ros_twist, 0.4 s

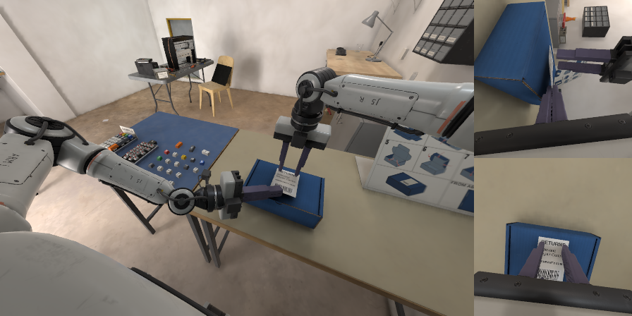R 540 19 104, 4 0 -100, -2 -100 0, 40. L 446 36 95, 60 -78 -17, 25 -2 97, 0. Base. Camera 147 33 471, 68 29 -67, 40 -92 0

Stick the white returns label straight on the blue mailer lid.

right_twist: {linear: {x: -0.001, y: 0.001, z: -0.054}, angular: {x: 0.00, y: 0.00, z: 0.00}}
right_gripper: {position: 0.040}
left_twist: {linear: {x: 0.000, y: 0.000, z: 0.000}, angular: {x: 0.00, y: 0.00, z: 0.00}}
left_gripper: {position: 0.000}
cmd_vel: {linear: {x: 0.000, y: 0.000}, angular: {z: 0.000}}
